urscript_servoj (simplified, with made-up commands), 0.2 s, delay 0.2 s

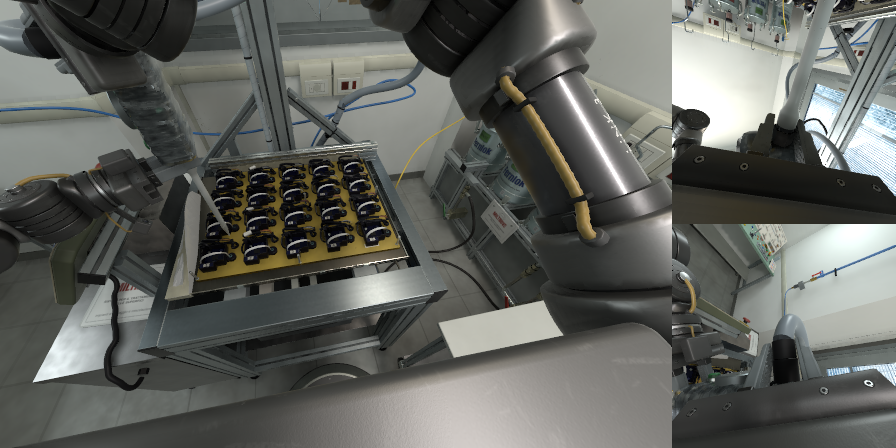R joints 116 -7 -74 91 -51 -29 -128, 509 263 1389, 58 77 -28, 28 13 95, 32. L joints 77 72 -85 127 2 3 82, 531 202 1212, 54 -84 0, 84 54 1, 26. Torso joints 775. Base. Head -9 51. Camera 127 -11 1465, 62 -10 -78, -16 -99 0
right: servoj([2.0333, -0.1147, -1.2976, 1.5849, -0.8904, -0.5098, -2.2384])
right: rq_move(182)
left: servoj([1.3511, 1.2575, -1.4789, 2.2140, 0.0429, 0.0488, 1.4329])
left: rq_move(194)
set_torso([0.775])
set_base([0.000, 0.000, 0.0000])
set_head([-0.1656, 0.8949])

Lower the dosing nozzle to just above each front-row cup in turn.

right: servoj([2.0581, -0.0769, -1.3170, 1.6989, -1.0399, -0.5945, -2.0633])
right: rq_move(254)
left: servoj([1.3230, 1.1502, -1.4777, 2.1616, 0.0363, 0.1228, 1.4057])
left: rq_move(255)
set_base([0.000, 0.000, 0.0001])
set_head([-0.1676, 0.8944])
